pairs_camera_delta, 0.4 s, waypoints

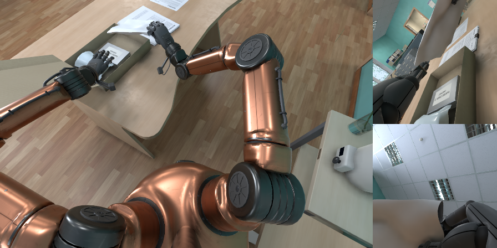R -143 -376 690, -61 -59 53, -19 -54 -82, 0, tips 13 31 106, 17 45 106, 4 42 107, -11 38 102. L -315 -199 693, -2 11 99, 4 99 -11, 24, tips 47 -88 62, 23 -121 81, 4 -128 86, -15 -122 82. Camera 1402, 0 -44 -90

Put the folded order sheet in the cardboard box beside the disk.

R: position x=-141 y=-59 z=+49 rotation rx=-6.4 ry=+9.3 rz=-3.6 thumb thumb_x=+1 thumb_y=+10 thumb_z=-3 index index_x=+0 index_y=-4 index_z=-1 middle middle_x=+0 middle_y=-4 middle_z=-2 ring ring_x=+0 ring_y=+0 ring_z=+0 | L: position x=+0 y=+0 z=+0 grip=-1 thumb thumb_x=+0 thumb_y=+0 thumb_z=+0 index index_x=+0 index_y=+0 index_z=+0 middle middle_x=+0 middle_y=+0 middle_z=+0 ring ring_x=+0 ring_y=+0 ring_z=+0
